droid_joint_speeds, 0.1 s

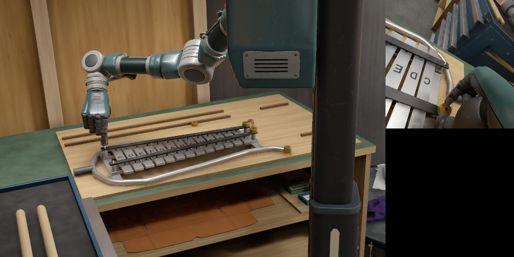R joints 38 35 -16 53 74 -102 -112, 528 -314 79, 3 6 -100, -26 97 5, 8, tips 16 30 124, 15 61 126, 6 45 62, -10 43 56, -22 42 51. Torso joints 829. Base. Camera -10 1125 692, 18 -91 -37, -98 -17 -5

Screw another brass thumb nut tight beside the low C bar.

[0.01, -0.02, -0.01, -0.03, -0.01, 0.02, -0.01, 1.00, 0.000, 0.000, 0.000, 0.000, 0.000, 0.000, 0.000, 0.000, 0.000, 0.000, 0.000, 0.000, 0.000, 0.000, 0.000, 0.000, 0.000, 0.000, 0.00]
